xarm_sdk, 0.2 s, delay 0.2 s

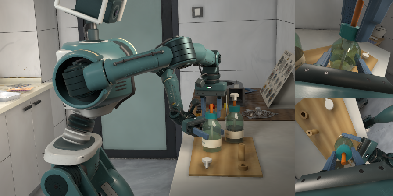R 430 117 151, 0 -1 -100, -97 22 0, 45. L 437 110 75, 70 -70 -15, -70 -71 0, 69. Base. Camera 463 -1397 557, -17 96 -22, 98 17 -5
right.set_servo_cartesian([430.2, 116.7, 150.9, -179.7, -0.6, -102.9])
right.set_gripper_position(349)
left.set_servo_cartesian([436.9, 109.6, 74.5, 178.6, -81.2, -43.4])
left.set_gripper_position(534)
base.move(0.0, 0.0, 0.0)

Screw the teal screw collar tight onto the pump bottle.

right.set_servo_cartesian([431.1, 117.4, 150.7, -179.4, 0.2, -152.7])
right.set_gripper_position(319)
left.set_servo_cartesian([436.9, 109.2, 74.5, 179.0, -81.0, -43.6])
left.set_gripper_position(487)
